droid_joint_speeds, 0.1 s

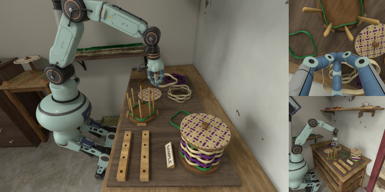R joints 7 21 86 3 60 -100, 520 -60 199, 4 1 -100, -3 100 1, 0, tips 0 -6 146, 6 3 146, -9 5 147. Torso joints 177. Base. Camera 509 -745 591, -8 82 -56, 100 3 -9

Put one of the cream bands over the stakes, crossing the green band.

[0.25, -0.51, 0.69, 0.06, -0.21, 0.21, 1.00, 0.000, 0.000, 0.000, 0.000, 0.000, 0.000, 0.000, 0.000, 0.000, 0.000, 0.000, 0.000, 0.00]
